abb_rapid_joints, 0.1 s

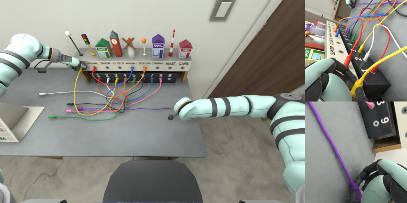R joints 69 52 -81 124 70 -126 125, 454 -191 -1, 0 -42 -91, 100 -2 1, 2, tips 14 28 89, 17 48 90, 5 36 60. L joints 70 67 -51 52 144 -81 -77, 641 406 117, 39 5 -92, -11 99 0, 1, tips 17 -29 89, 16 -48 92, 5 -38 52. Torso joints 196. Base. Head 0 46. Camera 165 0 504, 56 0 -83, 0 -100 0
T_ROB_R: MoveAbsJ [69.4,52.0,-80.8,123.6,70.5,-126.0,125.3], vmax, fine, tool0;
T_ROB_R: g_MoveTo 1.8;
T_ROB_R: Set_thumb [14.5,27.5,89.1];
T_ROB_R: Set_index [16.6,47.7,90.2];
T_ROB_R: Set_middle [5.3,36.2,60.2];
T_ROB_L: MoveAbsJ [70.0,67.3,-51.2,52.1,144.2,-81.4,-77.2], vmax, fine, tool0;
T_ROB_L: g_MoveTo 1.3;
T_ROB_L: Set_thumb [16.9,-28.8,88.9];
T_ROB_L: Set_index [15.7,-47.8,92.4];
T_ROB_L: Set_middle [5.2,-37.7,52.5];
Set_torso [196.2];
Set_base [0.0,0.0,0.0];
Set_head [0.1,45.7];

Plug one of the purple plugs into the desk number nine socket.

T_ROB_R: MoveAbsJ [69.3,51.8,-80.9,123.1,70.2,-125.4,124.9], vmax, fine, tool0;
T_ROB_R: g_MoveTo 0.0;
T_ROB_R: Set_thumb [16.5,43.5,81.1];
T_ROB_R: Set_index [18.6,33.5,81.0];
T_ROB_R: Set_middle [5.3,36.2,57.2];
T_ROB_L: MoveAbsJ [71.4,65.5,-51.3,48.6,144.2,-82.5,-77.7], vmax, fine, tool0;
T_ROB_L: g_MoveTo 0.0;
T_ROB_L: Set_thumb [16.9,-44.8,80.9];
T_ROB_L: Set_index [19.2,-30.6,80.4];
T_ROB_L: Set_middle [5.2,-37.7,52.4];
Set_base [0.1,-0.1,0.0];
Set_head [0.3,45.6];
